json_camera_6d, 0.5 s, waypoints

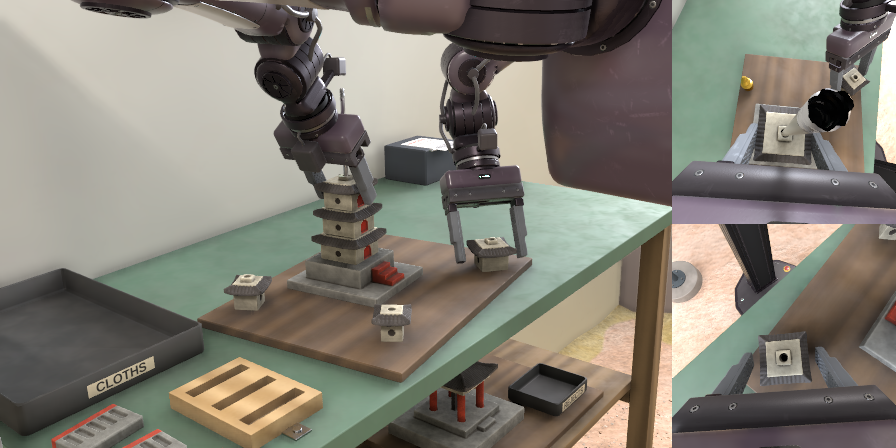R 224 40 1122, 11 97 -20, -99 9 -11, 80. L 12 -45 1055, 32 68 66, 83 13 -54, 64. Base. Camera 1249, -5 -95 -31
{"right": {"position": [0.224, 0.040, 1.122], "rotation": [0.091, -0.215, -0.972, -0.990, 0.087, -0.112], "gripper": 0.080}, "left": {"position": [0.012, -0.045, 1.055], "rotation": [0.451, -0.722, 0.524, 0.832, 0.128, -0.541], "gripper": 0.064}, "base": [0.000, 0.000, 0.000]}

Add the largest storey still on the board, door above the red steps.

{"right": {"position": [0.224, 0.040, 1.122], "rotation": [0.091, -0.214, -0.973, -0.990, 0.087, -0.112], "gripper": 0.054}, "left": {"position": [0.012, -0.043, 1.056], "rotation": [0.452, -0.723, 0.523, 0.832, 0.129, -0.540], "gripper": 0.081}, "base": [0.000, 0.000, 0.000]}
